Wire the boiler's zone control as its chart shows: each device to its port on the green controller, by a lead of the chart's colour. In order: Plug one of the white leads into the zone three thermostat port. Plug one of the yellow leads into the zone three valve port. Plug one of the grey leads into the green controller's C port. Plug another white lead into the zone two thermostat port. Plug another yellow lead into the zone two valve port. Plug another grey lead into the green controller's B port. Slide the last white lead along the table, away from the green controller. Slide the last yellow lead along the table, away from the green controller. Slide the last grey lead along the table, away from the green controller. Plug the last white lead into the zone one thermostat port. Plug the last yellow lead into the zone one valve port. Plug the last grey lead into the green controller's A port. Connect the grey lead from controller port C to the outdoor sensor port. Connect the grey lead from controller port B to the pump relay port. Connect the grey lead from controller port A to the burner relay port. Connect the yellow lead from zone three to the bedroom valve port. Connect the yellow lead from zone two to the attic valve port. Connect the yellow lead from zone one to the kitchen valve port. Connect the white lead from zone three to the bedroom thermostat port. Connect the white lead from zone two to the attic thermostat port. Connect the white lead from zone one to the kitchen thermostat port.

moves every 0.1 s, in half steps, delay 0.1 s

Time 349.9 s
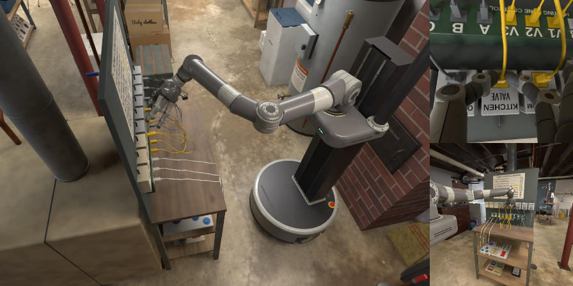C551 R436717477430567475529494405008t500484675i530599675m500516677r470595676e560682432

R494498500
R484498496e493506512
R482498497
Rt500515493m500476489
R491500496t500505498m500491497
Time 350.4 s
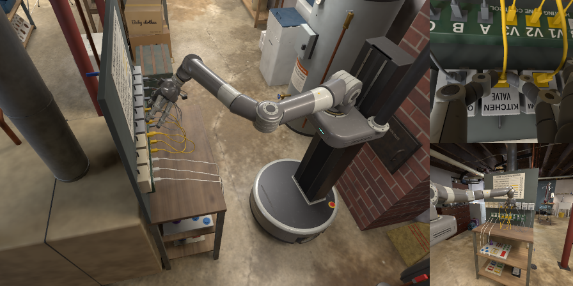C551 R436717477431568475529494405008t500484675i530599675m500516677r470596676e559682433

R498500499t500499500m500500501
R502500499t500497500m500501500
R502500499t500496500m500502499
R502498501t500496500m500503499
R507494502t500492501i500512492m500506500r500514492
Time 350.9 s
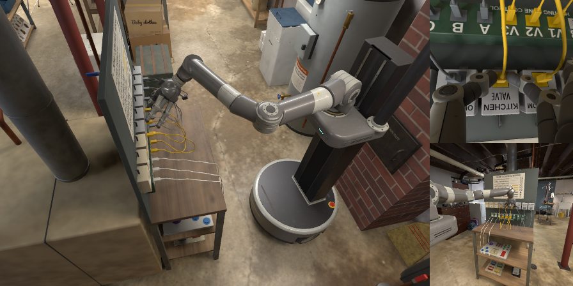C551 R436717477430567475529494405015t500481675i530599675m500519677r470595676e559682432

R518480512i500518488m500505501r500520489
R529464523i500519487r500520488
R538454539t500498500i500514490r500515489e499468502
R540454547i500508493r500510492e498468507
R532464539i500504496r500507494e496472509
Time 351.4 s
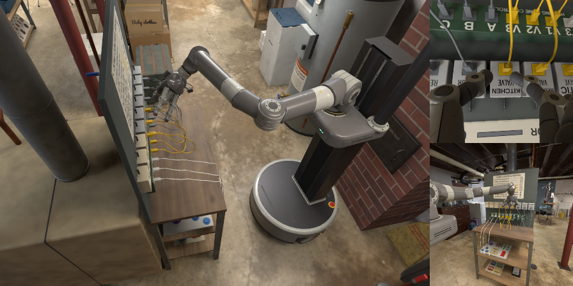C551 R443709484430567475529494404026t500474676i530621660m500524678r470619662e560677431

R527480522499502496500i500503497
R532498502494506493500
R544514486492510492500r500503497
R562524477489516489500
R577530470485520483500e540494441
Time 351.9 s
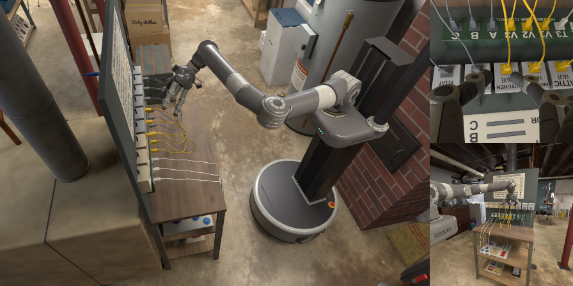C551 R454707486432569476523488403026t500474676i530624657m500524678r470622660e562672428

R586532466483522482500e542494443
R588536467482524480500e548490441
R588538467482524480500e548486447
R588540467482524480500e545488454
R585546468482524480500e546494456
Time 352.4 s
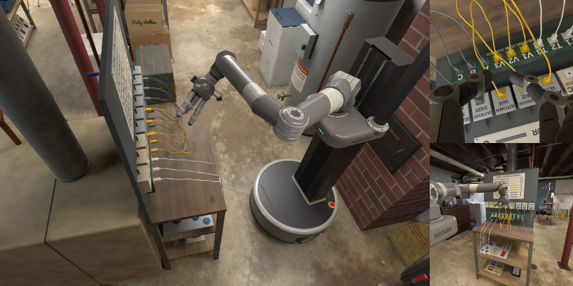C551 R478717477438575478497470405026t500474676i530624657m500524678r470622659e575669412

R581552471482522480500e543494461
R580558474480522481500e540492466
R578562474480524481500e538492471
R578562474482524480500e535494476
R576560475482522480500e533494476
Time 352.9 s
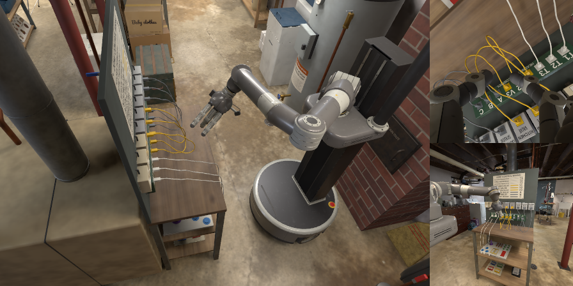C551 R501732469446581477470456416026t500474676i530624657m500524678r470622659e587667401

R577562477482522480500e528496482
R577562477482524480500
R579562476482524480500
R577562477483522482500e520490490
R569564479481524483500e512494492
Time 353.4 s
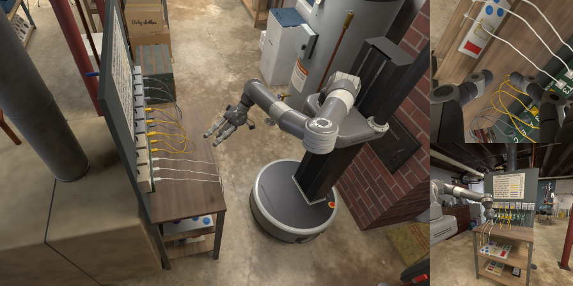C551 R523750462455585473444450434026t500474676i530624657m500524678r470622659e596665395

R559566482479528485500e502492499
R544566486478532487500e489494507
R528568490476536490500e474498518
R515570494475538492500e463500523
R506572498476542494500e459510526
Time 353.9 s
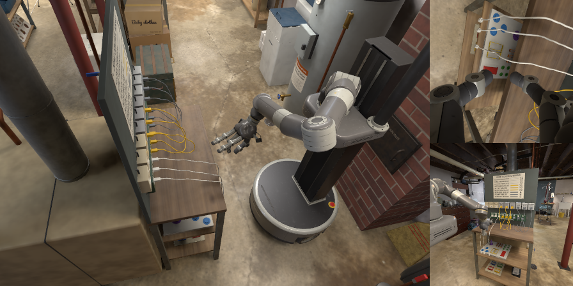C551 R536769458456584468422446467026t500474676i530624657m500524678r470622659e594664396

R503572497476542496500e459514526
R505570496474542497500e456516529
R505572496474544497500e457520531
R503572497476544496500e462528529
R503572497476542496500e462532529
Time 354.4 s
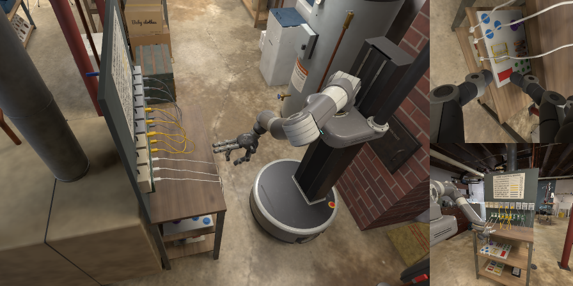C551 R536789456445578469417447515027t500474676i530624657m500524678r470622659e582668405

R505572496476542496500e462534533
R505572496474542495500e462538535
R505570495474542495500e467538532
R505572495476542496500
R505572495476544496500
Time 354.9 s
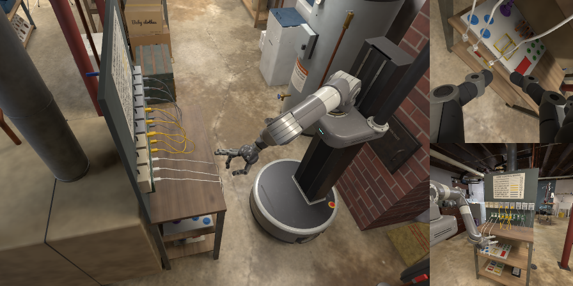C551 R537809455436573475431460560027t500474676i530624657m500524678r470622659e572678414

R505572495476544496500e476544534
R503570495476542496500e481546530
R505570495474542495500e482550534
R503570495474542495500
R503562495478538496500
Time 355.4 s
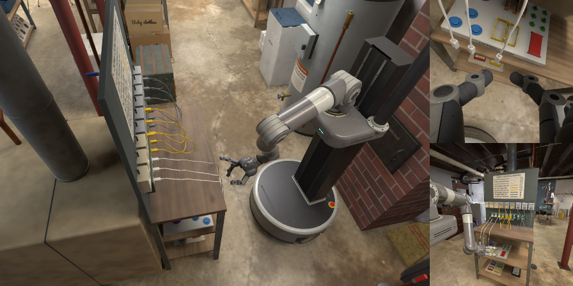C551 R538830454430571486463481591027t500474676i530624657m500524678r470622659e565691424

R503552495482532497500
R503536497489522497500
R502522499493512498500
R500510500
hold
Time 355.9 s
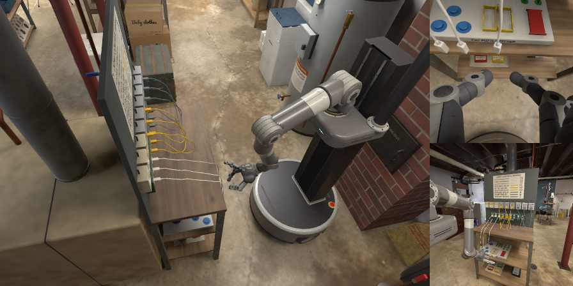C551 R538841454430571493484494599027t500474676i530624657m500524678r470622659e562700431

R501500498500500500500
R500498500
R498500501
R491502496500506500500
R483506492498514501500e505496488
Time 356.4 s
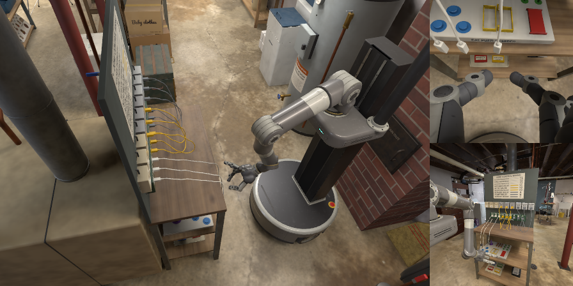C551 R538841453430571494485494599027t500474676i530624657m500524678r470622659e562700432

R472510487499526502500e506494486
R460512484499534502500e505492488
R456512483499534502500e506498490
R458512483499530502500
R465508485500520500500
